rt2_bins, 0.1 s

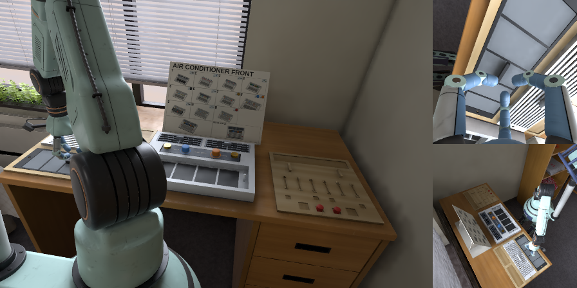R 295 351 48, 0 0 -100, 100 0 0, 27, tips 0 -22 133, 19 11 133, -19 11 133. Base. Camera -325 -175 562, 84 7 -54, 13 -99 7

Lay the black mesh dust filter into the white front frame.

0 128 128 126 128 128 128 206 128 128 128 128 128 128 128 128 128 128 128 128
